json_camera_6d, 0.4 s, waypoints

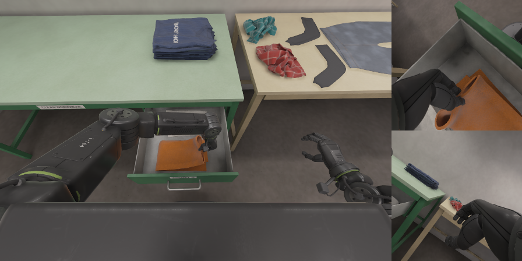R 384 55 543, -13 -7 99, 0 -100 -7, 36, tips 13 15 104, 18 63 105, 3 63 105, -10 64 102, -23 66 92. L 29 89 724, -59 43 69, -81 -26 -53, 0, tips 13 -31 105, 18 -42 105, 5 -45 107, -11 -39 102, -23 -70 92. Base. Head 0 60. Camera 1367, 0 -50 -87
{"right": {"position": [0.384, 0.055, 0.543], "rotation": [-0.991, 0.005, -0.132, 0.004, -0.997, -0.075], "gripper": 0.036, "thumb": [0.013, 0.015, 0.104], "index": [0.018, 0.063, 0.105], "middle": [0.003, 0.063, 0.105], "ring": [-0.010, 0.064, 0.102], "little": [-0.023, 0.066, 0.092]}, "left": {"position": [0.029, 0.089, 0.724], "rotation": [0.052, 0.866, -0.497, -0.807, -0.256, -0.532], "gripper": 0.000, "thumb": [0.013, -0.031, 0.105], "index": [0.018, -0.042, 0.105], "middle": [0.005, -0.045, 0.107], "ring": [-0.011, -0.039, 0.102], "little": [-0.023, -0.070, 0.092]}, "base": [0.000, 0.000, 0.000], "head": [0.000, 1.050]}

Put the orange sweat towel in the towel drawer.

{"right": {"position": [0.384, 0.055, 0.543], "rotation": [-0.992, 0.007, -0.130, 0.003, -0.997, -0.076], "gripper": 0.036, "thumb": [0.013, 0.015, 0.104], "index": [0.018, 0.063, 0.105], "middle": [0.004, 0.063, 0.105], "ring": [-0.010, 0.064, 0.102], "little": [-0.023, 0.066, 0.092]}, "left": {"position": [0.040, 0.104, 0.749], "rotation": [0.053, 0.868, -0.494, -0.778, -0.274, -0.565], "gripper": 0.000, "thumb": [0.018, -0.071, 0.080], "index": [0.014, -0.020, 0.093], "middle": [0.004, -0.030, 0.098], "ring": [-0.011, -0.038, 0.102], "little": [-0.023, -0.071, 0.092]}, "base": [0.000, 0.000, 0.000], "head": [0.000, 1.043]}
